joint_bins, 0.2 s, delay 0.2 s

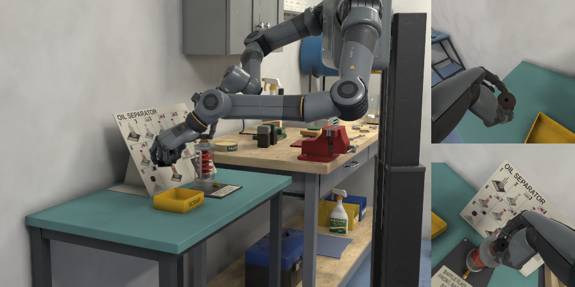R joints 63 39 -93 108 27 -82 117, 545 -30 192, 0 1 -100, 94 -34 0, 26, tips 15 24 123, 25 67 125, 6 66 124, -14 43 56. L joints 7 38 -16 94 26 -47 66, 634 322 174, 22 -45 -87, -85 -53 6, 21, tips 17 -21 123, 26 -72 125, 6 -45 63, -14 -43 56. Torso joints 889. Base. Camera 445 1897 502, 3 -98 -17, -100 -3 0

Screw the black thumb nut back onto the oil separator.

128 127 128 127 128 128 128 33 124 111 133 129 138 131 128 136 131 128 128 128 127 120 124 127 117 129 133 16 128 128 128 128 128 128 128 128 128 128 128 128 128 128 128 128
